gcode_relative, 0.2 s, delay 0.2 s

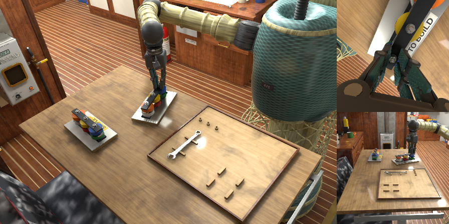R 561 -295 944, 0 0 -100, 64 -76 0, 18. Camera 1128 587 1653, -43 -63 -64, -78 62 -9

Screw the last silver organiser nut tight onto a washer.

G91 G1 X-0.2 Y-0.2 Z0.2 A-0.2 B-0.4 C-21.4 S0.1
